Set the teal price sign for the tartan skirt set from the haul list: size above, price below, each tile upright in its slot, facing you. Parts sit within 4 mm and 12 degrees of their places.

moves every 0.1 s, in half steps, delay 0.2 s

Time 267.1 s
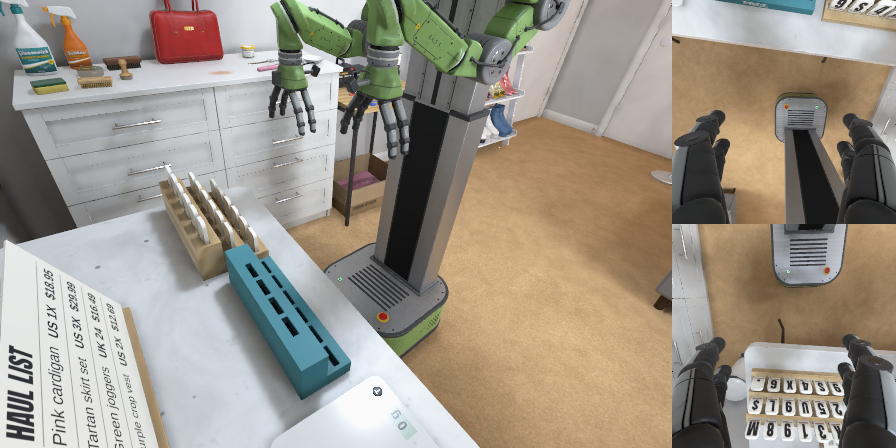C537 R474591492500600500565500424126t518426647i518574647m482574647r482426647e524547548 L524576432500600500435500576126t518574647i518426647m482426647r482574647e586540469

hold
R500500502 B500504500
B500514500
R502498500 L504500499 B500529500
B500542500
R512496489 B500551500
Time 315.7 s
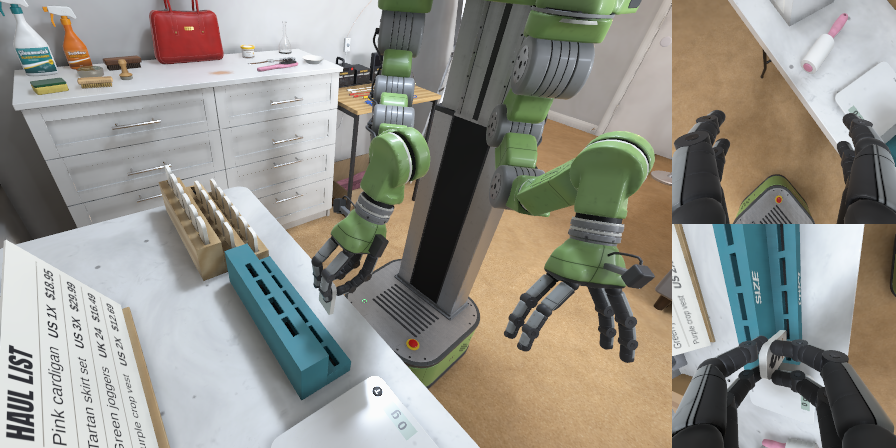C537 R508614357468592479577539551003t518475648i518494634m482493634r482473648e537572446 L590605329492588453400492503126t518574647i518426647m482426647r482574647e605595420

R509492469
R506502476498498500500
R506508482
R504514491
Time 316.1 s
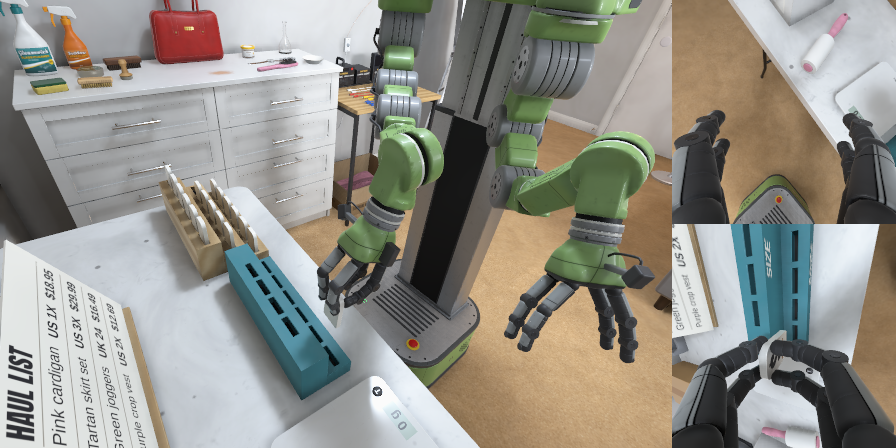C537 R510613350468592478576539552003t518475648i518494634m482493634r482473648e537565440 L590605329492588453400492503126t518574647i518426647m482426647r482574647e605595420

R501512496
R500508502
R500500502
hold
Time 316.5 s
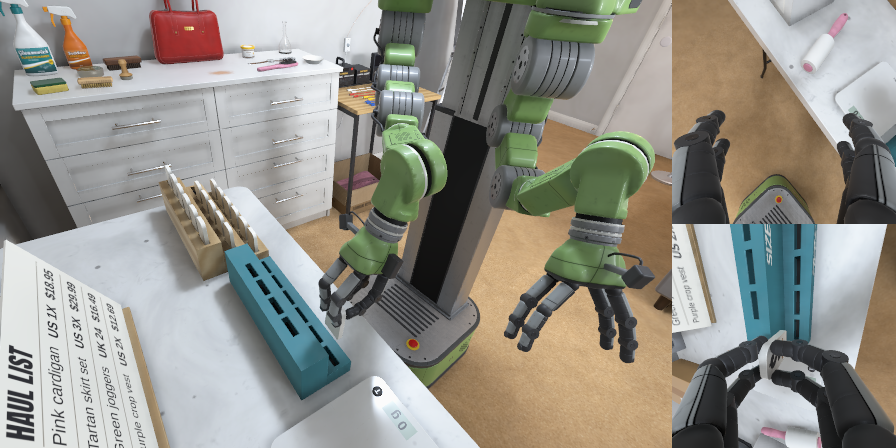C537 R510616348468592478576539552003t518475648i518494634m482493634r482473648e537564439 L590605329492588453400492503126t518574647i518426647m482426647r482574647e605595420

hold
hold
R499508504
R499520504499498502500
R499536504
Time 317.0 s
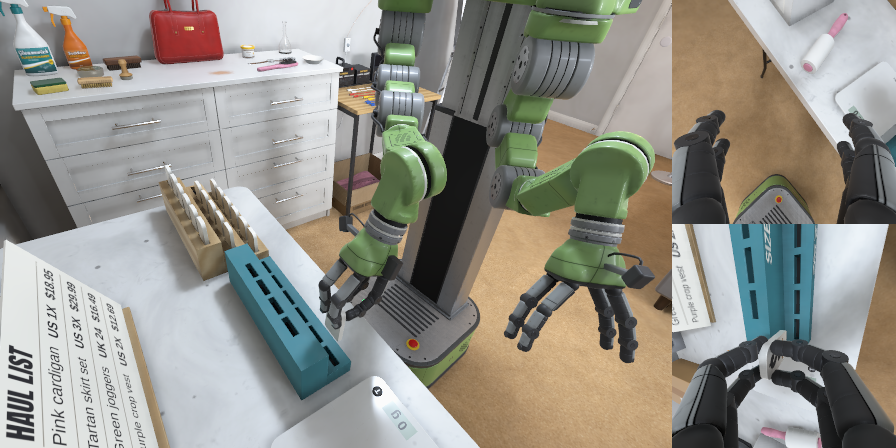C537 R510617348467592477575540552003t518475648i518494634m482493634r482473648e537565439 L590605329492588453400492503126t518574647i518426647m482426647r482574647e605595420

R501544504499498502500
R499546504
R501542504
R501534504
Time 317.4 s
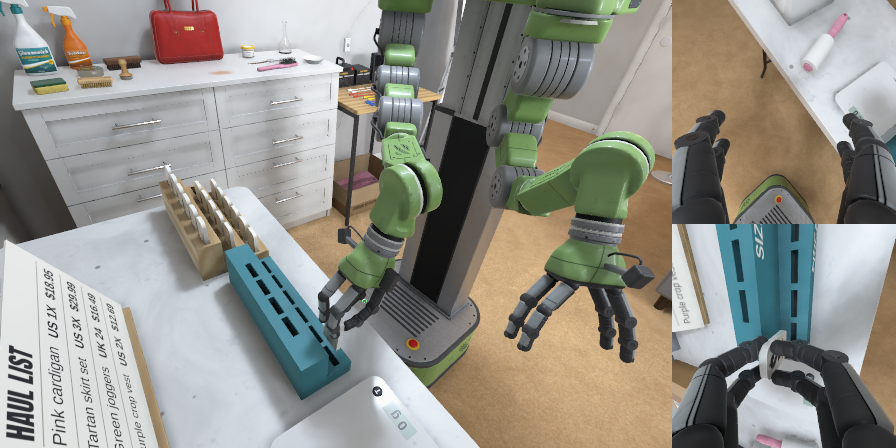C537 R510626348466591477574541553003t518475648i518494634m482493634r482473648e538569440 L590605329492588453400492503126t518574647i518426647m482426647r482574647e605595420

R501528504
R501522504
R499516504
R501514504
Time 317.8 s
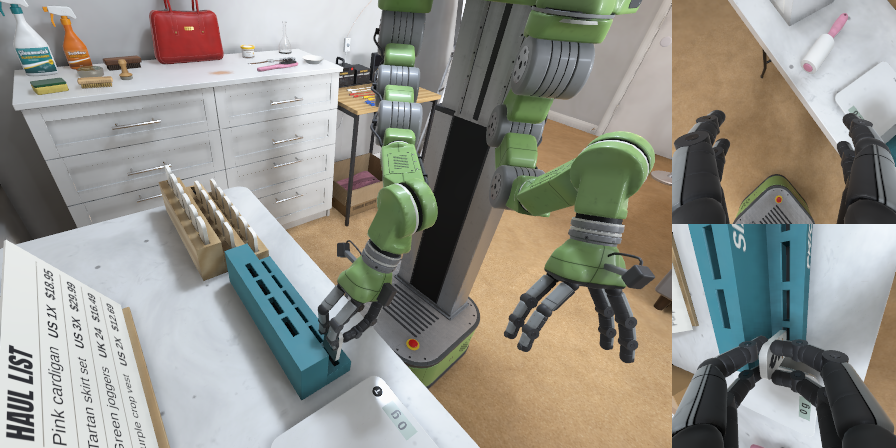C537 R510632348466591477574541553003t518475648i518494634m482493634r482473648e538570440 L590605329492588453400492503126t518574647i518426647m482426647r482574647e605595420

R500514502
R500514502
R499512502
R499508504
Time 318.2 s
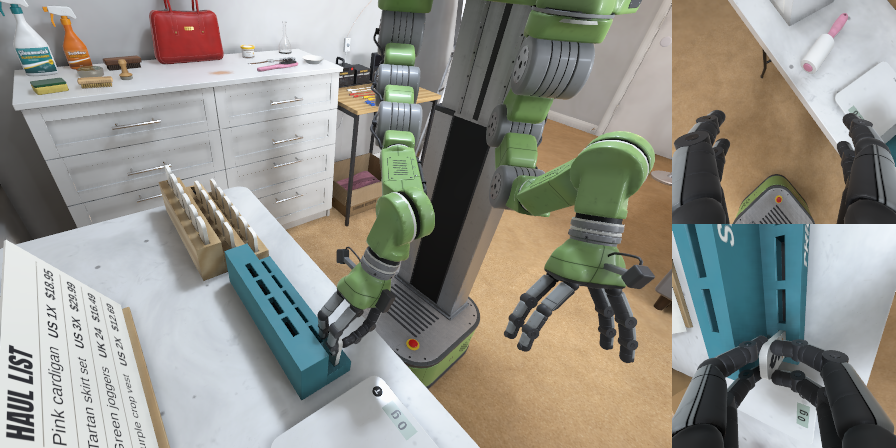C537 R510636348466591477574541553003t518475648i518494634m482493634r482473648e538570439 L590605329492588453400492503126t518574647i518426647m482426647r482574647e605595420

hold
hold
Rt500496500i500499500m500500501r500497500
hold
Rt500497499r500497500
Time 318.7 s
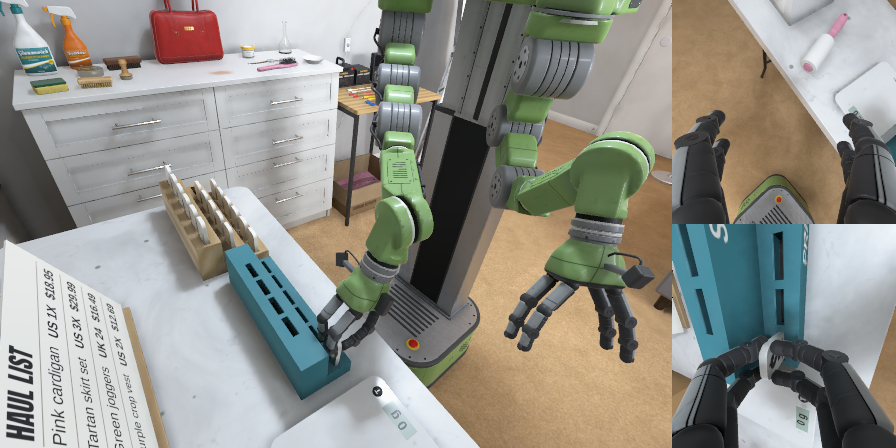C537 R510636348466591476574541553003t518475648i518494634m482493634r482473648e538571440 L590605329492588453400492503126t518574647i518426647m482426647r482574647e605595420

Rt500496499r500497500
Rt500496500r500498500
Rt500497500
Rr500500499
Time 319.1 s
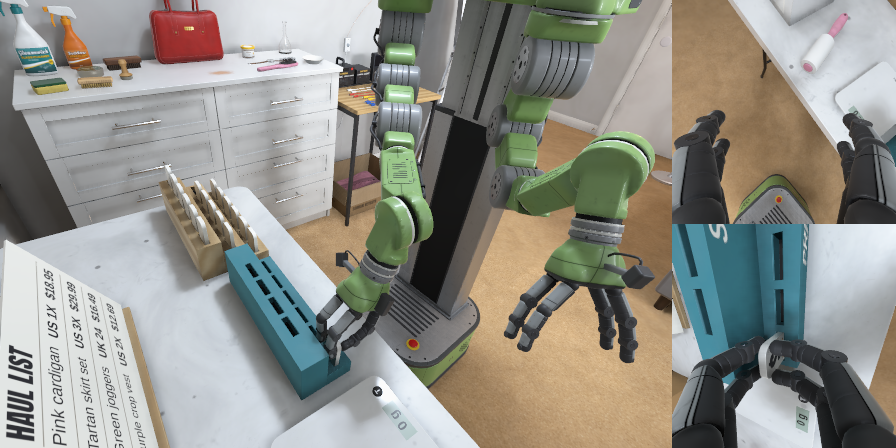C537 R510636348466591477574541553007t518470647i518493634m482493635r482470648e538571440 L590605329492588453400492503126t518574647i518426647m482426647r482574647e605595420

Rr500500499
Rt500501499
hold
hold
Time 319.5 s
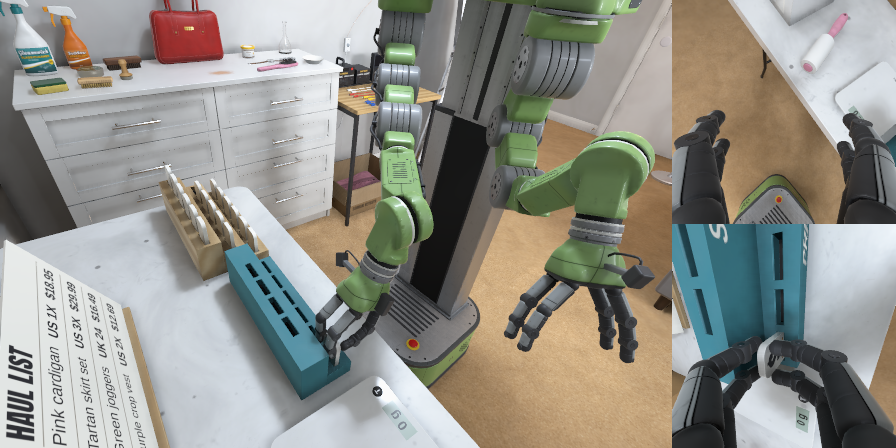C537 R510636348466591477574541553008t518469646i518493634m482493635r482469647e538571440 L590605329492588453400492503126t518574647i518426647m482426647r482574647e605595420

R501486504
R501472504
R496448507
R489432515
R473430532
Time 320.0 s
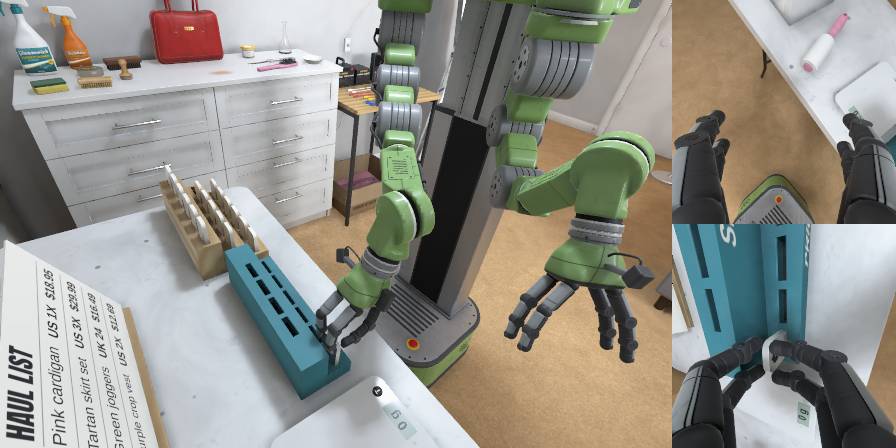C537 R509629349466591476574541553008t518469646i518493634m482493635r482469647e538571440 L590605329492588453400492503126t518574647i518426647m482426647r482574647e605595420

R457440550e479530532 Le500498498
R439456569501500498500e470540545
R428470582e465542548
R421476588503500497500e463534551 Le499504496
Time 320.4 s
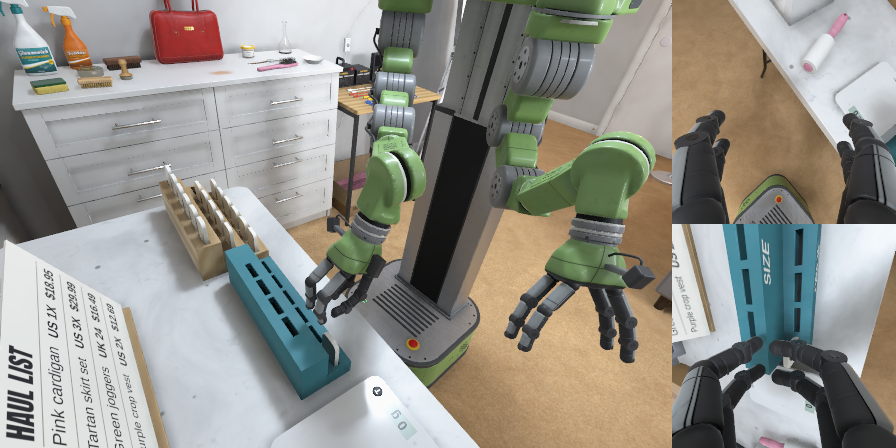C537 R500618359467591476574541553008t518469646i518493634m482493635r482469647e534576447 L590605329492588453400492503126t518574647i518426647m482426647r482574647e605595420

R419478589505500497500e462528547
R421476586505502497500
R421478586503502497500
R423478586503502495500
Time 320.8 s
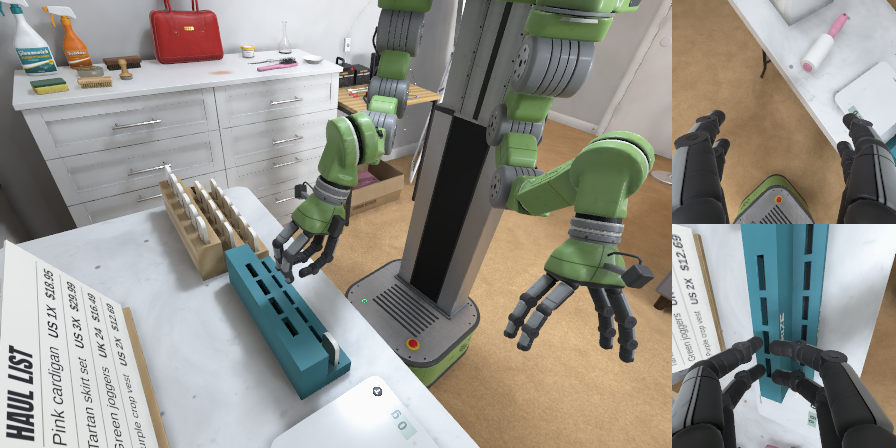C537 R484613377469593478575538554008t518469646i518493634m482493635r482469647e527583458 L590605329492588453400492503126t518574647i518426647m482426647r482574647e605595420

R426480583503502495500
R431480577503502497500
R436482572503500497500
R442482564503500497500
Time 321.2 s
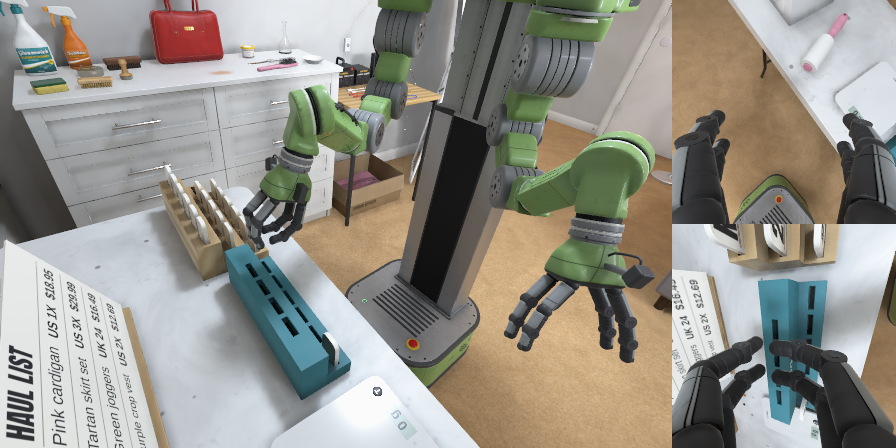C537 R471610391471594479577535553008t518469646i518493634m482493635r482469647e520585466 L590605329492588453400492503126t518574647i518426647m482426647r482574647e605595420

R447484561
R452484555
R457486550502502500500
R462488545
